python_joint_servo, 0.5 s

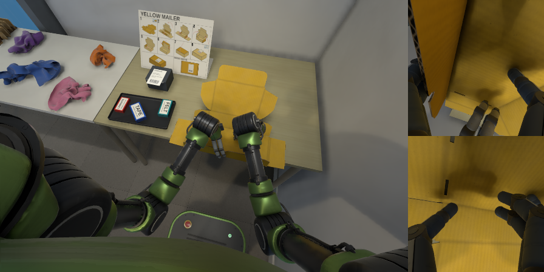R joints -25 8 101 -37 -91 -88, 554 -68 50, 27 17 -95, -40 91 5, 56, tips 0 -36 146, 12 39 148, -12 35 146. L joints -19 1 106 -4 -74 -138, 487 31 31, -10 -35 -93, 95 24 -19, 96, tips 0 56 145, 12 -58 146, -12 -56 147. Torso joints 558. Base. Camera 93 16 806, 47 12 -87, 24 -97 0
right.servo_j([-0.433, 0.136, 1.755, -0.653, -1.590, -1.542])
right.gripper.move(0.056)
right.move_thumb(0.000, -0.036, 0.146)
right.move_index(0.012, 0.039, 0.148)
right.move_middle(-0.012, 0.035, 0.146)
left.servo_j([-0.338, 0.024, 1.849, -0.071, -1.299, -2.412])
left.gripper.move(0.096)
left.move_thumb(0.000, 0.056, 0.145)
left.move_index(0.012, -0.058, 0.146)
left.move_middle(-0.012, -0.056, 0.147)
torso.move(0.558)
base.move(0.000, 0.000, 0.000)

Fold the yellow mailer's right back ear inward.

right.servo_j([-0.104, 0.071, 1.881, -0.228, -1.281, -2.135])
right.gripper.move(0.055)
right.move_thumb(0.000, -0.036, 0.145)
right.move_index(0.012, 0.036, 0.146)
right.move_middle(-0.012, 0.036, 0.146)
left.servo_j([-0.333, 0.036, 1.813, -0.058, -1.307, -2.413])
left.gripper.move(0.105)
left.move_thumb(0.000, 0.067, 0.144)
left.move_middle(-0.012, -0.053, 0.147)
